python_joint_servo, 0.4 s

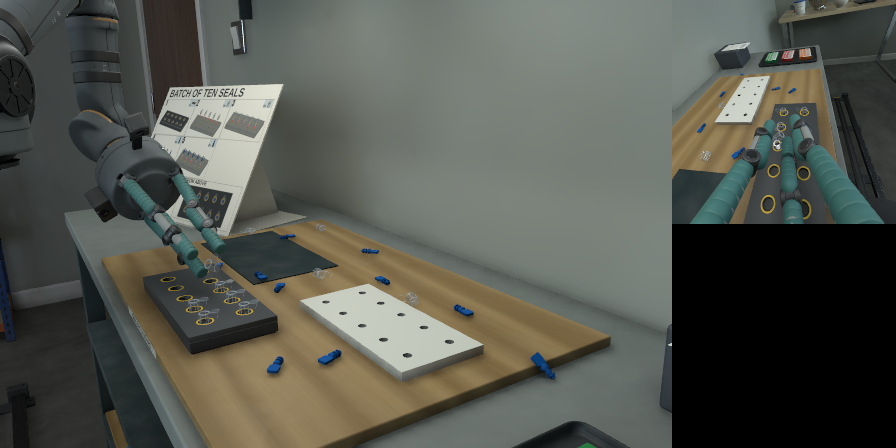R joints 32 -86 48 136 -70 72 -49, 398 -140 82, 18 -88 -44, -78 -40 49, 27. Torso joints 763. Base. Camera 223 -794 278, 47 85 -25, 87 -49 -4
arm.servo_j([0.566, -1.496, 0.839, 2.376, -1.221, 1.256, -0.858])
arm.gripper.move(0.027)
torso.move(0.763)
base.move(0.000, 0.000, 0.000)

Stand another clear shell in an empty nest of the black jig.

arm.servo_j([0.319, -1.339, 0.985, 2.478, -1.189, 1.189, -1.435])
arm.gripper.move(0.025)
